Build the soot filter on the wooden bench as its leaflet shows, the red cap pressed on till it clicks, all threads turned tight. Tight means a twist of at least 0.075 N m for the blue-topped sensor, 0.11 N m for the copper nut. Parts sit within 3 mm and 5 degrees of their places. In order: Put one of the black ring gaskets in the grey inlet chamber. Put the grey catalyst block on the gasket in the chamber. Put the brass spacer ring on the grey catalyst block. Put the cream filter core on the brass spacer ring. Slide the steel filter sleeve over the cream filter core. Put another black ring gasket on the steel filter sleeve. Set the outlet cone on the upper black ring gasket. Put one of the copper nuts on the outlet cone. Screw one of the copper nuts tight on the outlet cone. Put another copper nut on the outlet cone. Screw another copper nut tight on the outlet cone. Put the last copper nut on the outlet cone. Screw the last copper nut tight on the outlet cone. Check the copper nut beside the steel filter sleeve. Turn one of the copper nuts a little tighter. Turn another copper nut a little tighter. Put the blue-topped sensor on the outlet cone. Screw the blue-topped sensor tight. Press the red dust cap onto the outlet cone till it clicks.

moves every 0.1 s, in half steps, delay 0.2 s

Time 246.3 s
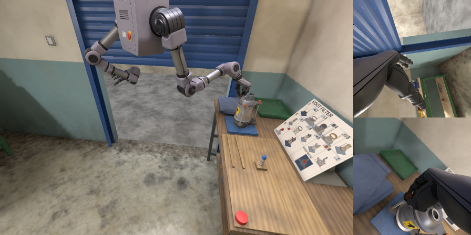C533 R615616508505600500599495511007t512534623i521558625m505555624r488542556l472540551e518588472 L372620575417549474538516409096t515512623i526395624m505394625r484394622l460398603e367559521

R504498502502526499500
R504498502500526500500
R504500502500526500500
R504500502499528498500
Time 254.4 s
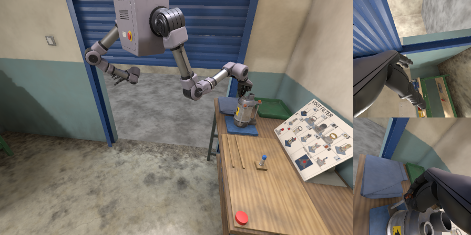C533 R615616508504600503574495567009t515533623i521559625m505555625r488541558l473539553e526588456 L372620575417549474538516409096t515512623i526395624m505394625r484394622l460398603e367559521

R499500503500540500500t504528488i499482493m500487493r500502499
R501500502500540500500t506531485i498480491m500485491l500501499
R500500500500540500500t507535483i498479491m500483490
R500500500500540500500
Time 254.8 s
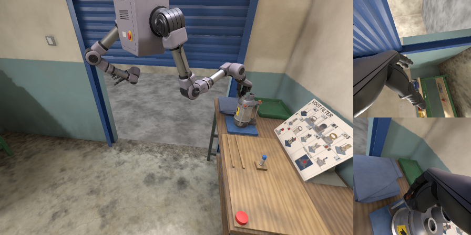C533 R615616509504600502589495544008t513533623i521558625m505554625r488543556l472540551e521589464 L372620575417549474538516409096t515512623i526395624m505394625r484394622l460398603e367559521

R501500502500540500500
R501500502498540501500t510535483
R501500502498540501500
R500500500499536498500
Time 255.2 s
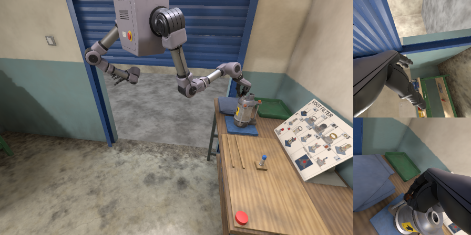C533 R615616509505600501598495518007t511533623i521557625m505554624r488543555l472540551e518589470 L372620575417549474538516409096t515512623i526395624m505394625r484394622l460398603e367559521

R500500500499530498500
R501500502500528500500t511536482
R501500502500528500500
R501500502500528500500
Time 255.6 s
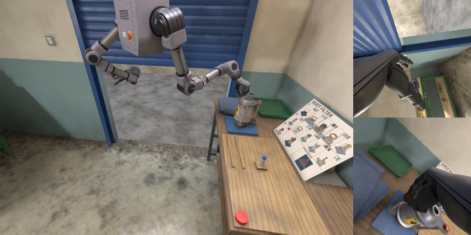C533 R615616508505600499600495494007t511533623i521557625m505554624r488543555l472540551e517587476 L372620575417549474538516409096t515512623i526395624m505394625r484394622l460398603e367559521

R501500502500526500500
R501500502500520500500t512536481
R501500502500514500500
R501500502500510500500
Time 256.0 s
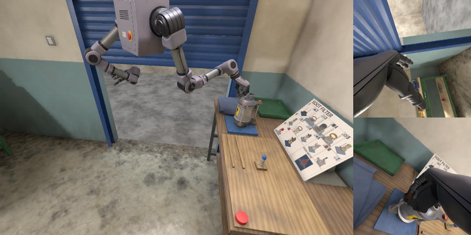C533 R615616508505600498597495476007t511533623i521556625m505554624r488543555l472540551e518586479 L372620575417549474538516409096t515512623i526395624m505394625r484394622l460398603e367559521

R501500502500510500500t513536481i498480490
R501500502501510502500
R501500502501510502500
R502500503500508500500
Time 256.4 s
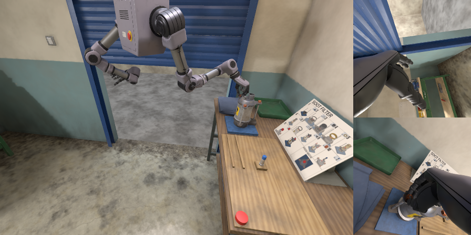C533 R615616508505600498595494469007t512533623i521557625m505554624r488543555l472540551e518586480 L372620575417549474538516409096t515512623i526395624m505394625r484394622l460398603e367559521

R502500503500510500500
R502500503500510500500
R502500503500510500500
R502500503500508500500t513536481
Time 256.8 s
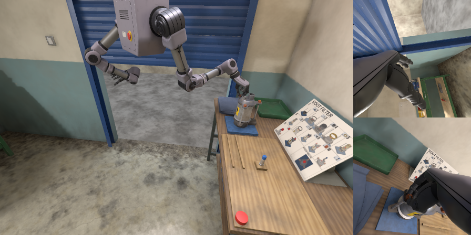C533 R615616508504600498592495462007t513533623i521557625m505554624r488543555l472540551e519585482 L372620575417549474538516409096t515512623i526395624m505394625r484394622l460398603e367559521

R502498503500510500500
R502498503500510500500
R502500503503510501500
R502500503503510501500
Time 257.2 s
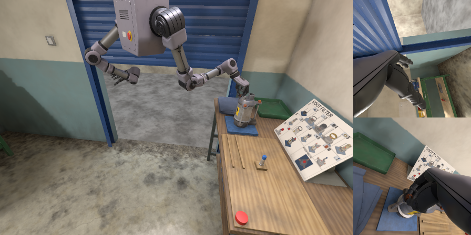C533 R615616508504600497590495456007t513533623i521557625m505554624r488543555l472540551e520584483 L372620575417549474538516409096t515512623i526395624m505394625r484394622l460398603e367559521

R502500503500510500500
R502500503500510500500
R501500502500500500500t514536481m500485491
hold
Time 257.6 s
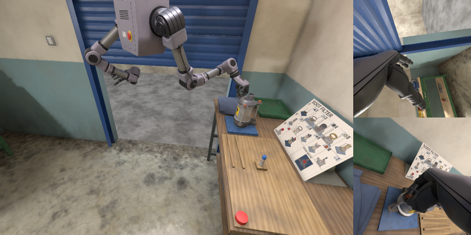C533 R615616508504600497587495451007t513533623i521557625m505553624r488543555l472540551e521584484 L372620575417549474538516409096t515512623i526395624m505394625r484394622l460398603e367559521

hold
hold
hold
R501500502500500500500
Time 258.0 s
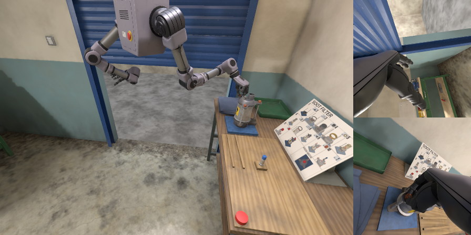C533 R615616508504600497587495452007t516533623i521558625m505552624r488543555l472540551e520584484 L372620575417549474538516409096t515512623i526395624m505394625r484394622l460398603e367559521

hold
Rt511536481i498478489m500487493
Ri498476488m500497499
Rt509533483m500499500
hold
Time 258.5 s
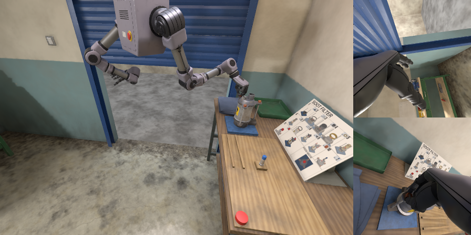C533 R615616508504600496588495452001t517535623i522560625m505541618r488543555l472540551e520584484 L372620575417549474538516409096t515512623i526395624m505394625r484394622l460398603e367559521

Rt505519493i499486495
Rt501502499i500499499m500501500
Rt501500500i500501500
Rt501500500i500501500m500502501
Rt501500500i500501500m500502501
Rt501500499i500501500m500503501
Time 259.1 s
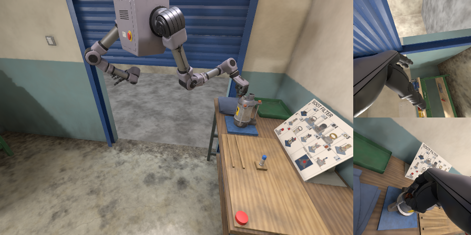C533 R615616508504600497587495452004t516531623i522562625m505540617r488543555l472540551e520584484 L372620575417549474538516409096t515512623i526395624m505394625r484394622l460398603e367559521

Rt501497499i500504500m500507502
Rt501493500i501507500m500520506r500498504l500499504
Rt500491501m500526507r500499505l501498505
Rt499495502i500503500m500532509r500499505l501498506
Rt498500501m500530507r500499506l500499504
Rm500506502l500500503
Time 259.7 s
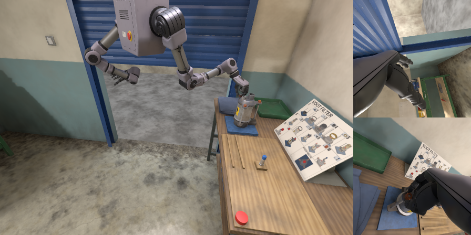C533 R615616508504600496587495451019t517525623i522568625m505553619r488542559l473539554e520584484 L372620575417549474538516409096t515512623i526395624m505394625r484394622l460398603e367559521

Rm500494500r500499504l500500502
Rt500501500m500490500r500499502
hold
Rm500498500
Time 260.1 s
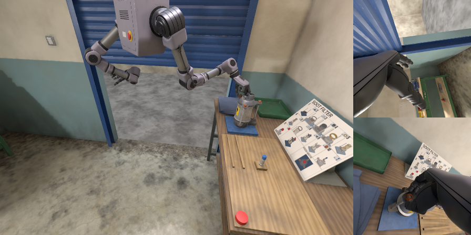C533 R615616508504600497587495452030t515525624i522568625m505573626r489541565l473538559e520584484 L372620575417549474538516409096t515512623i526395624m505394625r484394622l460398603e367559521

hold
R500484500t500499500i500501500m500501500
R501454502
R496432491
